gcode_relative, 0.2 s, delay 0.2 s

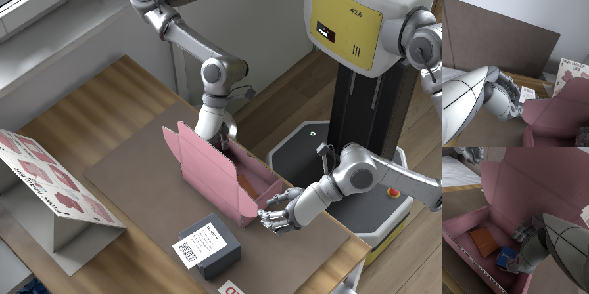R 551 -46 106, -4 17 -98, 97 26 0, 54, tips 13 16 134, 25 86 136, 6 86 135, -11 87 131. L 622 194 203, 27 -72 -64, -95 -31 -5, 22, tips 15 -31 134, 25 -70 135, 6 -69 136, -11 -71 131. Base. Camera 1228 713 1591, -39 -43 -82, -70 71 -4

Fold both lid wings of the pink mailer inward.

T1 G91 G1 X4.6 Y14.6 Z49.8 A-2.5 B-2.6 C-2.5 S24.4
T1 M100 (thumb) 0.1 4.0 1.0
T1 M100 (index) 0.0 -4.5 0.0
T1 M100 (middle) 0.0 -3.5 0.0
T1 M100 (ring) 0.0 -3.7 0.0
